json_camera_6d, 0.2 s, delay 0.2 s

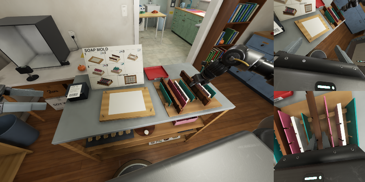R 399 -47 688, -8 36 93, 98 -15 14, 18. L -314 26 312, 65 10 75, 71 28 -65, 110. Base. Camera 559, 0 -67 -74
{"right": {"position": [0.399, -0.047, 0.688], "rotation": [-0.189, -0.920, 0.345, 0.979, -0.147, 0.145], "gripper": 0.018}, "left": {"position": [-0.314, 0.026, 0.312], "rotation": [0.278, -0.955, -0.109, 0.706, 0.279, -0.651], "gripper": 0.110}, "base": [0.000, 0.000, 0.000]}

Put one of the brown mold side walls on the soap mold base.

{"right": {"position": [0.372, -0.088, 0.643], "rotation": [-0.262, -0.906, 0.332, 0.959, -0.207, 0.191], "gripper": 0.000}, "left": {"position": [-0.314, 0.027, 0.312], "rotation": [0.279, -0.954, -0.109, 0.705, 0.280, -0.652], "gripper": 0.110}, "base": [0.000, 0.000, 0.000]}
